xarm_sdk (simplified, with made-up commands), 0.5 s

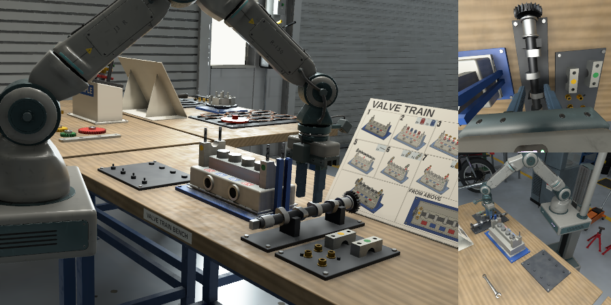R 621 -81 907, 0 0 -100, 33 -95 0, 38. Base. Camera 50 -1123 1244, 34 92 -21, 94 -34 4
arm.set_servo_cartesian([621.2, -81.1, 907.3, -179.8, 0.2, 19.0])
arm.set_gripper_position(295)
base.move(0.0, 0.0, 0.0)

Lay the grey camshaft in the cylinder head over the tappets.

arm.set_servo_cartesian([620.9, -82.0, 875.7, -179.8, 0.2, 19.0])
base.move(-0.1, 0.0, 0.0)
